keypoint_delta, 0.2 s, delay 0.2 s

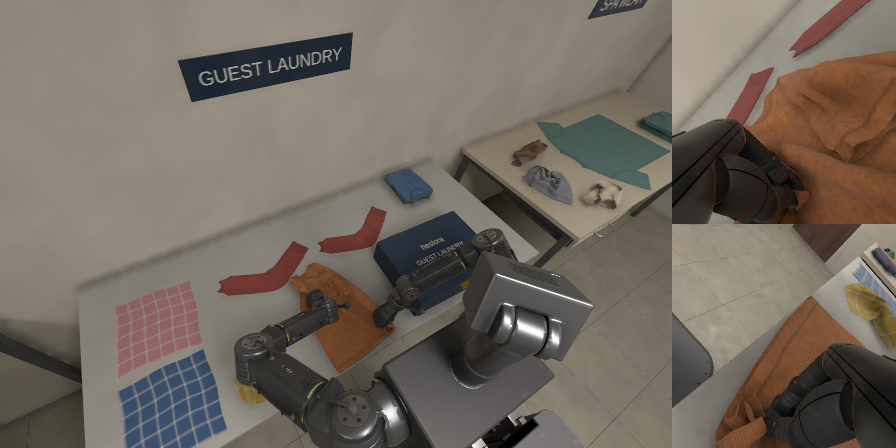R 227 1098 427, 6 100 4, -80 7 -60, 0, tips 13 31 105, 18 40 105, 3 38 106, -11 38 102, -23 40 92. L -14 1097 509, -2 100 5, 40 5 -91, 0, tips 10 -38 104, 19 -42 105, 3 -41 106, -11 -38 103, -24 -40 92. Base. Camera 1116, 4 77 64, 100 -5 0

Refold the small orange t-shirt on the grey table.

R497493499504499502497500497t508545468i496475484m502487491r500500500l500501500 L495484498t510460469i495526484m503516490r500500500l500500500 B500500500
